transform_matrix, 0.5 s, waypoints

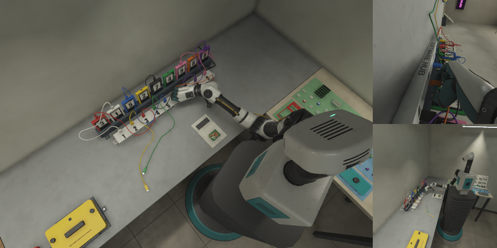R 585 -229 48, 85 -11 -52, 22 96 15, 3, tips 14 34 106, 18 60 110, 6 45 63, -10 43 56, -22 41 51. Base. Camera 170 254 1143, 21 -31 -93, -82 -58 1
matrix: -0.486 0.218 0.846 0.585 0.238 0.965 -0.112 -0.229 -0.841 0.147 -0.521 0.048; gripper: 0.003; thumb: 0.014 0.034 0.106; index: 0.018 0.060 0.110; middle: 0.006 0.045 0.063; ring: -0.010 0.043 0.056; little: -0.022 0.041 0.051
base: 0.000 0.000 0.000

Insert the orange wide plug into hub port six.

matrix: -0.495 0.212 0.843 0.582 0.252 0.963 -0.094 -0.230 -0.832 0.166 -0.530 0.035; gripper: 0.000; thumb: 0.021 0.058 0.090; index: 0.024 0.031 0.088; middle: 0.006 0.045 0.062
